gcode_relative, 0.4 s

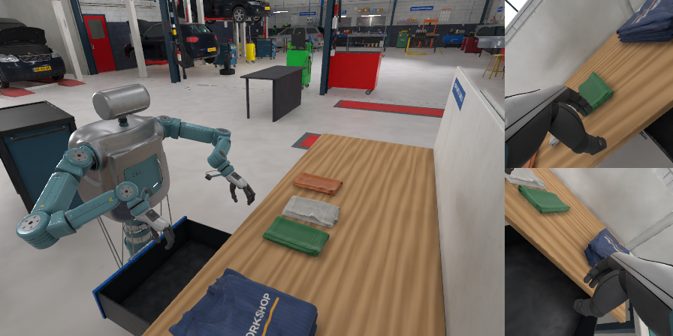R 493 -256 933, 0 0 -100, 100 0 0, 36, tips 15 21 125, 21 72 125, 4 73 125. L 603 125 913, 14 0 -99, -99 0 -14, 56, tips 15 -11 124, 21 -82 126, 4 -82 126. Base. Camera 1157 -795 1623, -42 78 -45, 89 46 -3

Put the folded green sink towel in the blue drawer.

T2 G91 G1 X80.9 Y0.0 Z-20.1 A0.1 B2.4 C0.2 S56.2
